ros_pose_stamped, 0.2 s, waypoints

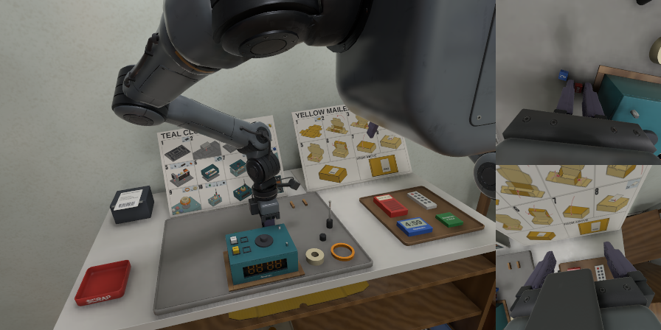R 537 -260 214, 42 0 -91, 0 -100 0, 94. L 376 191 29, 0 0 -100, -100 0 0, 20. Base. Camera -278 320 557, 90 -12 -42, -18 -98 -10
right_pose: {position: {x: 0.5373, y: -0.2601, z: 0.2140}, orientation: {x: -0.976, y: 0.000, z: -0.216, w: 0.001}}
right_gripper: {position: 0.0940}
left_pose: {position: {x: 0.3763, y: 0.1909, z: 0.0293}, orientation: {x: 0.708, y: -0.706, z: 0.000, w: 0.002}}
left_gripper: {position: 0.0199}
base: {forward: 0.0000, left: 0.0000, turn_left: 0.000}

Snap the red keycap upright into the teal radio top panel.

right_pose: {position: {x: 0.5371, y: -0.2600, z: 0.2142}, orientation: {x: -0.976, y: 0.000, z: -0.216, w: 0.001}}
left_pose: {position: {x: 0.3765, y: 0.1910, z: 0.0296}, orientation: {x: 0.709, y: -0.706, z: 0.000, w: 0.002}}
left_gripper: {position: 0.0000}
base: {forward: 0.0000, left: -0.0001, turn_left: 0.000}
